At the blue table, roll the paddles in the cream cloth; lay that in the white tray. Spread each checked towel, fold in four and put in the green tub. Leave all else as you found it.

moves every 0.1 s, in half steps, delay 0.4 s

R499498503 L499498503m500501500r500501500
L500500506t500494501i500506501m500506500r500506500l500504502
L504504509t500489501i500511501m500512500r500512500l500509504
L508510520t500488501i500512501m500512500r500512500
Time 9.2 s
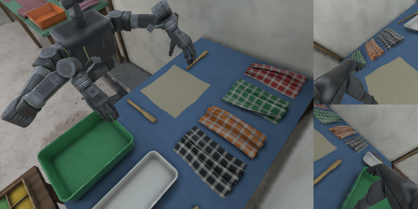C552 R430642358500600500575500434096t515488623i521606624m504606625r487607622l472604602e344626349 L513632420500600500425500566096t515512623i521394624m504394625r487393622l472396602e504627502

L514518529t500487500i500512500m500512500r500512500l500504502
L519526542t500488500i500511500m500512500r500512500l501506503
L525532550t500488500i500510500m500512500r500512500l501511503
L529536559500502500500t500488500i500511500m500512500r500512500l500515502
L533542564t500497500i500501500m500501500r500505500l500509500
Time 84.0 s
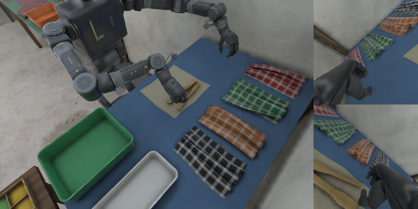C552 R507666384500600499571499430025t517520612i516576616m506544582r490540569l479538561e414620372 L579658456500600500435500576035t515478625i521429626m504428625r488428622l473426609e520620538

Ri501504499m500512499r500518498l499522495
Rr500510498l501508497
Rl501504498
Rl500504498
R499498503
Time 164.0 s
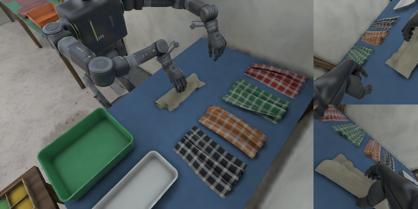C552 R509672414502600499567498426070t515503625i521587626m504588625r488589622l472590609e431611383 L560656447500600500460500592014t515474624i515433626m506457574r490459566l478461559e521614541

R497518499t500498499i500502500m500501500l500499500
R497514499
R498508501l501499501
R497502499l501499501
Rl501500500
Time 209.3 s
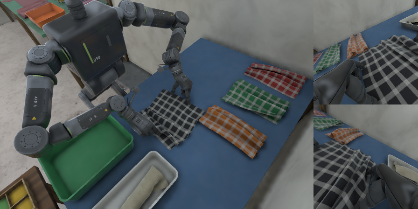C552 R472680353518597519575499434064t515490623i516595626m506543574r490540566l478539560e384620311 L512680398484597480425501566065t515506623i515396624m506457574r490459566l478461559e518630502

Lt499499500
Lt499500499
Ri500497501
Lt499500500
Ri500496501
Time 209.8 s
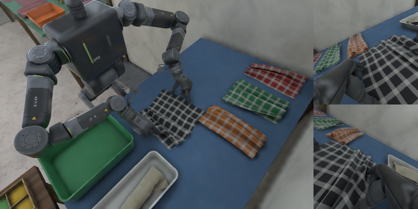C552 R472680353518597519575499434064t515490623i516595626m506543574r490540566l478539560e384620311 L512680398484597480425501566065t515506624i515396624m506457574r490459566l478461559e518630502

hold
hold
hold
Lt499499500
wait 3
Ri499497500
Ri499498500
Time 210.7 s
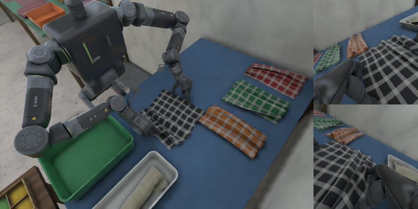C552 R472680353518597519575499434064t515490623i515594626m506543574r490540566l478539560e384619311 L512680398484597480425501566065t515506623i515396624m506457574r490459566l478461559e518630502

hold
Lt499500500
Ri500498501 Lt499500500
Lt500499500
Lt500499500
Ri500498500 Lt500499500
Ri500499500
Ri500500499 Lt500501500
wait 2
Lt500499500
Ri500499501
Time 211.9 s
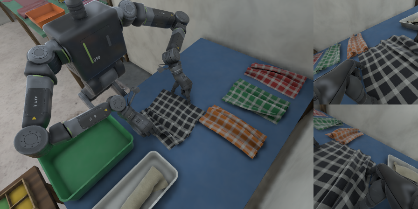C552 R472680353518597519575499434064t515490623i515594626m506543574r490540566l478539560e384620311 L512680398484597480425501566065t516506623i515396624m506457574r490459566l478461559e518630502

Ri500498501
Ri500497501 Lt499500500
hold
hold
hold
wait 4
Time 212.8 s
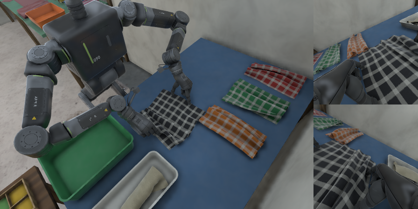C552 R472680353518597519575499434064t515490623i515595626m506543574r490540566l478539560e384619311 L512680398484597480425501566065t516506623i515396624m506457574r490459566l478461559e518630502

hold
Ri500499500
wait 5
Lt500499500
hold
Ri501498500
Ri501498501
hold
Ri500497501 Lt501500500
Ri500498500
hold
Ri500499500
Ri499499500
hold
Ri499499500 L498500501
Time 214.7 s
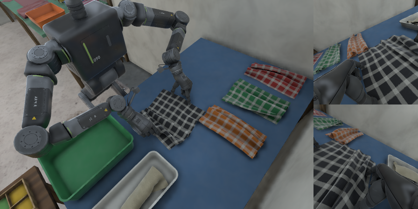C552 R472680353518597519575499434064t515490623i516594626m506543574r490540566l478539560e384619311 L512680398484597480425501566065t516506623i515396624m506457574r490459566l478461559e518630502

R495502504 L497500508
R489502509 L494500518
R486502512 L495500526t499500500
R486502512 L499500529
R489502509 L506500530
L514500529
R496502502i500497501 L521500530t498500500
R496502500 L526500531
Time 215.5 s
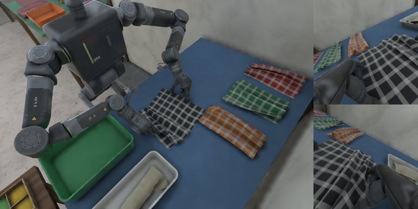C552 R470680355518597519575499434064t515490623i515595626m506543574r490540566l478539560e383620312 L511680402484597480425501566065t518506623i515396624m506457574r490459566l478461559e517628506

L529500533
R495502498 L530500535
L528500536t497500500
R495502498i500498500 L526500532
L523500529
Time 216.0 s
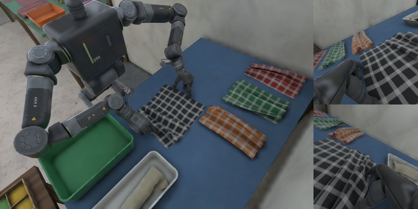C552 R469680356518597519575499434064t515490623i515595626m506543574r490540566l478539560e382620312 L516680409484597480425501566066t518506623i515396624m506457574r490459566l478461559e516622513

R497502497i500499500 L521500524
L514500518
L511500511
R499502498 L504500505t497499500
Ri499499500
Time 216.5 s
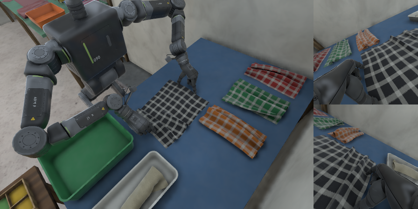C552 R468680355518597519575499434064t515490623i516595626m506543574r490540566l478539560e382620311 L522680417484597480425501566066t517507623i515396624m506457574r490459566l478461559e514615520

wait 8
Lt497499500
hold
hold
Ri499498500
R499502498
hold
Lt497499500
hold
hold
Ri499497501
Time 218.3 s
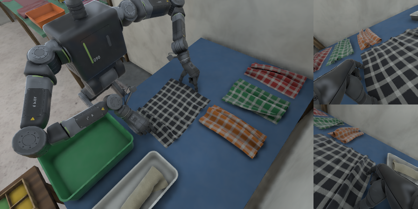C552 R468680355518597519575499434064t515490623i515595626m506543574r490540566l478539560e381620311 L524680419484597480425501566065t516506623i515396624m506457574r490459566l478461559e513613521

hold
hold
hold
Ri500498500
Ri500499500
hold
Ri499500500
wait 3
Ri499500500
Ri500501500
hold
hold
Ri500501499
Ri500502499
hold
hold
L500490494500500500500
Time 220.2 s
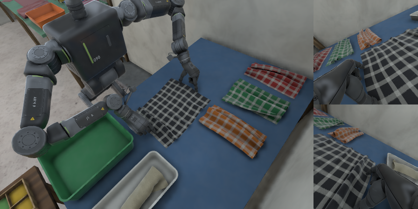C552 R468680355518597519575499434064t515490623i515595626m506543574r490540566l478539560e381620311 L524680419484597480425501566065t516506623i515396624m506457574r490459566l478461559e513613521

Ri499500500 L502482488
Ri500499500 L501484476501502502500t499501500
Ri500498501 L499492470501506502500t501504501
L495500467503506501500
L496502474502506499500t501503500
L495504483t501501500
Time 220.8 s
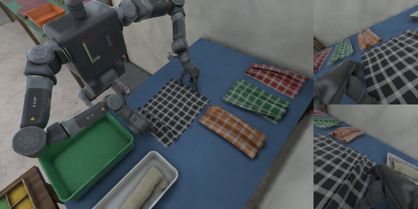C552 R468680355518597519575500434065t515490623i515596626m506543574r490540566l478539560e381620311 L524678418483597480425501566065t513506623i515396624m506457574r490459566l478461559e514614520

L496508491
Ri499500500 L497510497
L497508499
L500504500
Ri500501499
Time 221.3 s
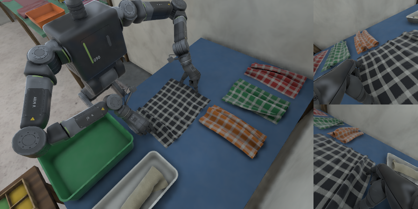C552 R468680355518597519575499434064t515490623i516595627m506543574r490540566l478539560e381620311 L523679412482597482428499569070t515510624i515396624m506457574r490459566l478461559e516618515

Ri500502499 L503500503i500501500
L506500508500498500500
L512500514
L515500522500496500500
Ri499500500 L521500526500496500500
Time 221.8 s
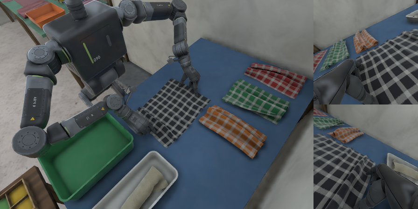C552 R468680355518597519575499434065t515490623i515596626m506543574r490540566l478539560e381620311 L523680412482597482428500569070t515511624i515396624m506457574r490459566l478461559e516618515

Ri500499500 L522500528500496500500
L521500526500496500500
Ri500498501 L519500525500496500500
L514500518500496500500t499500500
Ri500497501 L510500513i499502500
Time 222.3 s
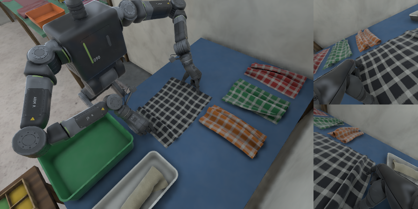C552 R468680355518597519575499434065t515490623i515596626m506543574r490540566l478539560e381620311 L527680416483597481426500567069t516511624i515396624m506457574r490459566l478461559e514615519

L505500507i499503501
Lt498499500i499504501
Ri499499500 Li499505501
Li499505501
Li500505501
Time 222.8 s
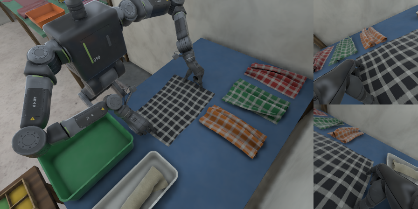C552 R468680355518597519575499434065t515490623i516595626m506543574r490540566l478539560e381620311 L531680421483597480424500565069t516511623i515397624m506457574r490459566l478461559e513612522

Li500505501
Ri499500500 Li499505501
Li499505501
Li499505501
Li500505501
Li499505501
Ri500501499 Lt501500500
Li500505501
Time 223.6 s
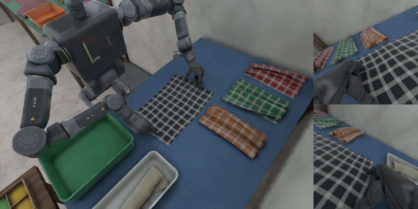C552 R468680355518597519575499434065t515490623i515596626m506543574r490540566l478539560e381620311 L531680421483597480424500565065t514510623i515405626m506457574r490459566l478461559e513611522

Li500504501
hold
Ri499499500
Ri500498501 Li499503500
Li499502500
Ri500497501 Li499501500
Ri499497501
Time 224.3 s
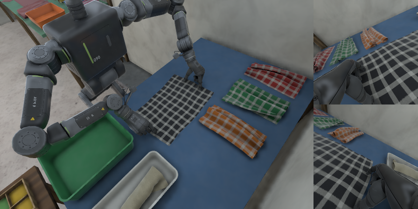C552 R468680355517597519575500434065t515490623i516596626m506543574r490540566l478539560e381620311 L531680421484597480424501565064t515510623i516406627m506457574r490459566l478461559e513611522

hold
Rt500506501i499495501 Lt500494501i500503501
R500498500t500512501i500494499 L497498499503500501500t500489501i500505500
R500492500499500503500t500515501i500492499 L497492499504500500500t500486501i500507499
R503484501498500505500t500513500i500493499 L497484499506502498500t500488500
R505474502496500506500t500511500i500492499e524480496 L497474497505502496500t500489500i500506499
R505472502493500505500t500504500i500497500r500501499 L495472498506502493500t500499500i500500499
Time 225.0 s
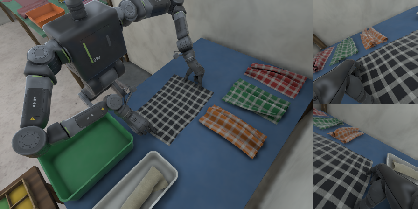C552 R468680355518597519575499434061t515493624i515594627m506543574r490540566l478539560e381620311 L531680421484597480424501565060t515506624i515406627m506457574r490459566l478461559e513611522

R503474503492500506500t499500500r500501500 L495474498506502493500t500494500i500506500m500500498r500500498l500500498
R506480504492500508500t500499500i500499500 L495478498508500492500t500498500i500503500m499500500r500501500l501500500
R508482503492500508500t500504500i500494500m500500499r500500499l500500499 L497482497508500492500i500503500r500500501
R509488505490500508500t500501500i499499500m500500501r500499500l501500500 L494486496510500492500i500502500m500500501l500500501
R509488505490500508500t500501500i500499500m500500501 L493486494511500491500t500495500i500506500m501500498r500500499l500500499
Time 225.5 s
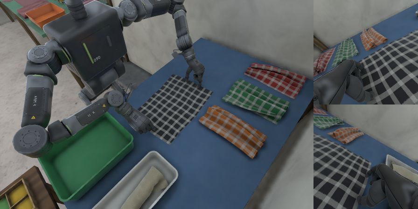C552 R469675356514598516575500434039t515510625i515584626m506543574r490540566l478539560e386617311 L531676421486598484425500566041t515492625i515415625m506457574r490459566l478461559e513610522

R511488506489500509500t500501500i500501500r500500501 L491488495511500491500t500501500i499500500m501500500r499500500l500500501
R511488506489500509500 L491490495511500491500t500500499m500500501l500500501
R509492507489500509500 L491490495510500492500t500501500i500497500r500500501
R507492506490500508500 L493492494510500492500e512504482
R504494505493500505500 L494492496508500492500e509502485
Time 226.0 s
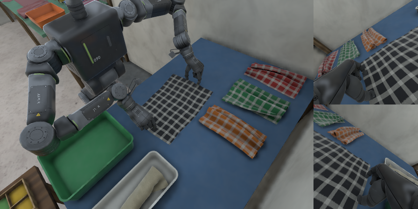C552 R471672357507599508575500434036t515511625i515581626m506543575r490540566l479539559e395615312 L530672421493599492425500566033t515487625i515422626m506457573r490460565l479461559e515612519

R503496503495500504500
L496496500504500498500
hold
R497498499
hold
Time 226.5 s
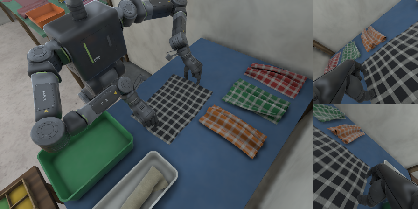C552 R473670358501600501575500434035t515512625i515581626m506543575r490540566l479539560e402613314 L529670420500600499425500566035t515488625i515419626m506457575r490460566l478461560e517614516

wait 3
R499498498 L498500496
hold
hold
R497500499
hold
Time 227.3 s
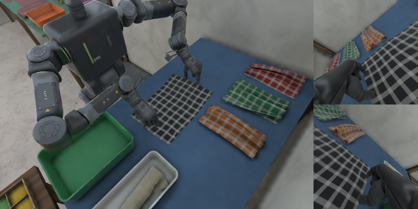C552 R473670358500600500575500434035t515512625i515581626m506543575r490540566l479539560e403613314 L529670420500600500425500566035t515488625i515419626m506457575r490460566l478461560e517614515

hold
R498504501 L494502500
R499510503 L490510502500498500500
R499520507 L486520503500496500500
R499526509 L484526504500496500500
R499528509e509512505 L484526504500496500500
R500526504 L488524503
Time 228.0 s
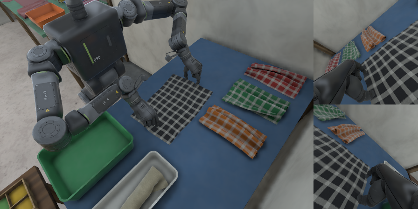C552 R473671358500600500575500434035t515512625i515581626m506543575r490540566l479539560e403614315 L528671420500600500425500566035t515488625i515419626m506457575r490460566l478461560e517615515

R499522503 L492522501
R498516501 L496516500
R497512499 L497512499
R497508499 L499508498
hold
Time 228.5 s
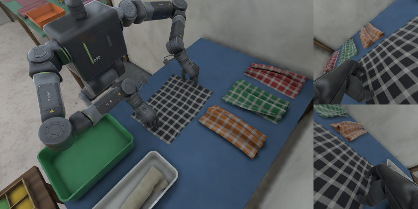C552 R474677359500600500575500434035t515512625i515581626m506543575r490540566l479539560e404617316 L526677421500600500423500564035t515488625i515419626m506457575r490460566l478461560e516618515

hold
R499502498 Li500499500
hold
hold
Rt500503500i500497500 Lt500497500i500502500
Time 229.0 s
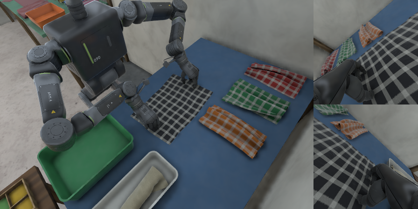C552 R474680360500600500575500434035t515512624i515581626m506543575r490540566l479539560e404618316 L526680421500600500423500564035t515488625i515420625m506457575r490460566l478461560e516618515

Rt500505500i500495500 Lt500495500i500505500
hold
Ri500495500 Lt500495500i500505500
Rt500504500i500494500 Lt500495500i500505500
Rt500504500i500494500 Li500505500
Rt500504500i500494500 Lt500495500i500505500
Rt500505500i500494500 Lt500495500i500505500
Rt500505500i500493500 Lt500495500i500506500
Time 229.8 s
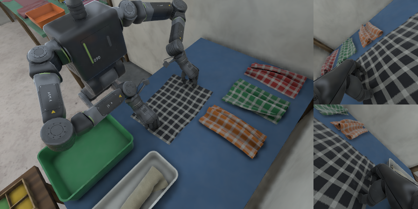C552 R474679360500600500575500434029t515515625i515576626m506543575r490540566l479539560e404618316 L526679421500600500423500564028t515484625i515424625m506457575r490460566l478461560e516618514

Rt500505500i500493500 Lt500494500i500506500
Rt500505500i500492500 Lt500494500i500506500
Rt500505500i501491499 Lt500494500i500506500
Rt500505500i501490499 Lt500494500i500507500
Rt500506499i501491499 Lt501493499i501507499
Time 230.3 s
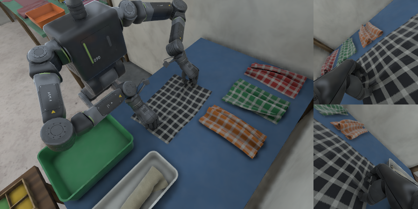C552 R474679359500600500575500434020t515521625i515569626m506543575r490540566l479539560e404618316 L526679421500600500423500564020t515478625i515430626m506457574r490460566l478461560e516618514

Rt500506500i501494500 Lt500493499i501507499
Rt500506500i501494500 Lt500494500i501506500
Rt500506500i501493500 Lt500496500
Rt500507500i501492499 Lt500495500i500505500
Rt500507500i501492498 L496504502t500494500i501506500
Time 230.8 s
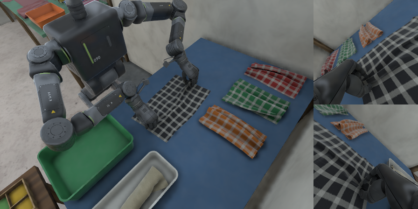C552 R474679360500600500575500434009t515527625i516558626m506543575r490540566l479539560e404618316 L526679421500600500423500564006t515469624i516439625m506457574r490460566l478461560e516618514

Rt500507499i501495498 Li501506500
Rt500508499 Lt500495500i501507499
Rt500505499i500499500 Lt500494500i501508498
Rt501508497i501494498m500500498r500500498l500500499 Li500503499
Rt501509497i501492497m500500497r500500497l500500497 Lt500493497i501509497m500500499r500500499l501500499
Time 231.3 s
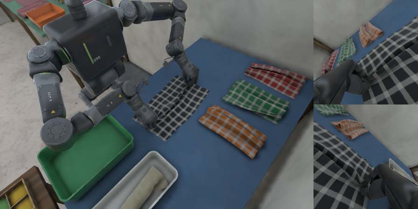C552 R474679360500600500575500434000t515534625i517550625m506543575r490540566l479539560e404618316 L526679421500600500423500564000t515462625i516445626m506457575r490460566l478461560e516618515

Rm500500497r500500497 Lt501490496i502512496m500500497r500500497l501500497
Rm500500497r500500497l500500497 Li502512496
Rm500500497r500500497 Lm500500497r500500497l500500497
Rm500500497r500500497l500500498 Lm500500497r500500497
Rm500500497r500500497l500501498 Lm500500497r500500497l500500498
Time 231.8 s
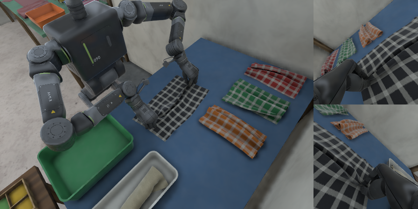C552 R474679360500600500575500434000t515535625i517550625m506544572r490540564l479539557e404618316 L526679421500600500423500564000t515461625i516447626m506457573r490460565l479461559e516618515

Rm500500497l500501498 Lm500500497r500500497l501499498
Rm500500497r500501498l500501498 Lm500500497l501499498
Lm500500497r500499498l500499498
Rm500501498r499501499l500501499
Rr499501499 Lm500499498l500499499
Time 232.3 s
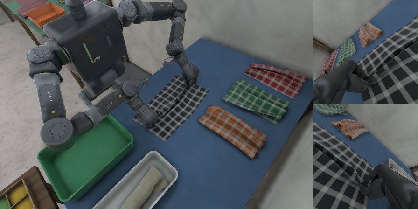C552 R474679360500600500575500434000t515535625i517550625m506544567r491540559l479540554e404618316 L526679421500600500423500564000t515462625i516448626m506457568r490460560l479460555e516618515

Lr500499499
Rr500501499
Lr499499499
Rr500501500
hold
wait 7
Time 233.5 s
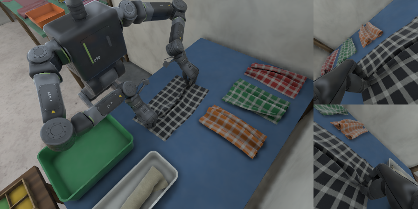C552 R474679360500600500575500434000t515535625i517550625m506545564r490542557l478542552e404618316 L526679421500600500423500564000t515462625i516448626m506455564r490458558l478459552e516618515

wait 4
R499500498 L498500501
R499496498 L497496499
R499486498 L497488499
R497478499 L499478498
R498470501 L499470498499502498500
R498468501 L499466498
R500466500 L497464499
R499466498e503476497 L499464498500502500500
R497460499 L499460498
R498454501 L499454498
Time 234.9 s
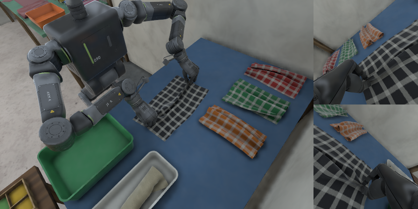C552 R474675360500600500575500434000t515535625i517551625m506545564r490542557l478542552e405616316 L526675421500600500424500565000t515462625i516448626m506455564r490458558l478459552e516617515

R498446501 L498446496
R497440499 L498440496500502500500
R497436499 L503434497
R497436499e505460496 L501434497
R498440501 L500438496
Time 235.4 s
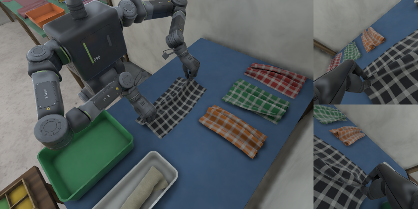C552 R474665360500600500575500434000t515535625i517551625m506545564r490542557l478542552e405611315 L526665420500600500424500565000t515462625i516448626m506455564r490458558l478459552e517613515

R498446501 L498446496
R498460501 L499460498
R497472499 L499472498500502500500
R497486499 L499484498
R497492499
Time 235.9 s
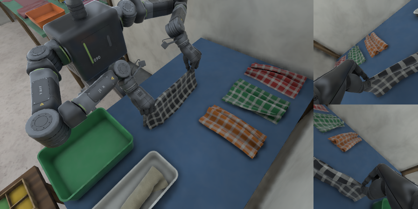C552 R474650360500600500575500434000t515535625i517551625m506545564r490542557l478542552e406602314 L526650420500600500425500566000t515462625i516448626m506455564r490458558l478459552e519610514

hold
hold
hold
hold
hold
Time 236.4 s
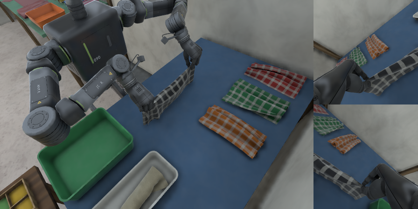C552 R474646360500600500575500434000t515535625i517551625m506545564r490542557l478542552e406600314 L527647420500600500425500566000t515462625i516448626m506455564r490458558l478459552e519609514

hold
hold
hold
hold
hold
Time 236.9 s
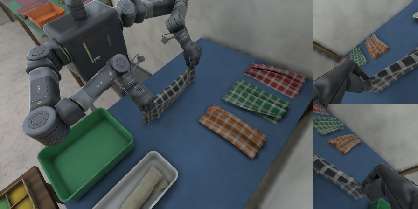C552 R474646360500600500575500434000t515535625i517551625m506545564r490542557l478542552e406600314 L527647419500600500425500566000t515462625i516448626m506455564r490458558l478459552e519609514

hold
hold
hold
hold
hold
